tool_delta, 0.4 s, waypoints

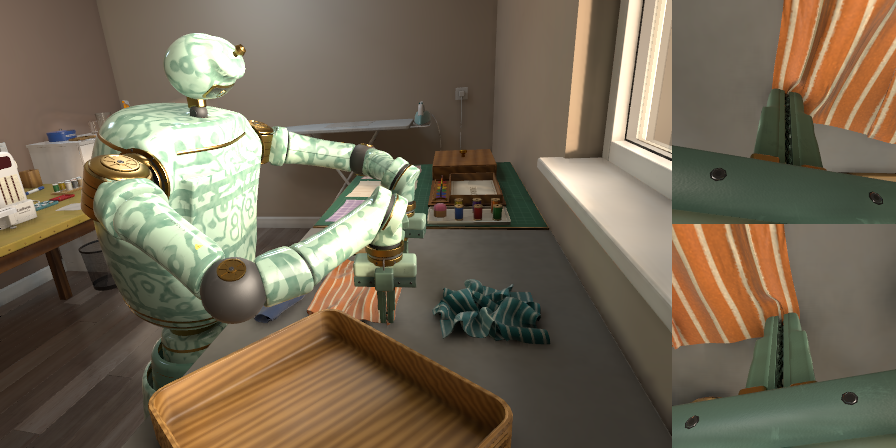R 61 440 724, -1 100 3, 99 1 -17, 2. L 122 440 956, -2 100 -2, -95 -2 32, 2. Base. Camera 454, -3 33 95, 100 8 0

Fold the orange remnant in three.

R500495485500502501503 L499505485499503500502 B500500500
